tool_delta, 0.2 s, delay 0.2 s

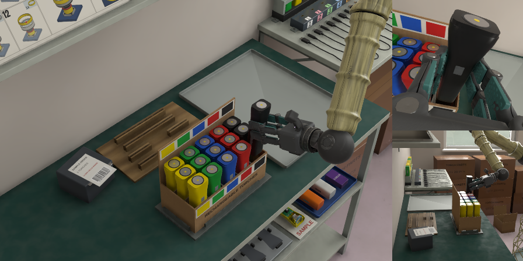R 166 1090 1160, -69 32 65, 70 7 71, 39. Base. Camera 2108, -1 69 72, 100 1 0

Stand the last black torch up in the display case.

R485501504500501500494 B500500500
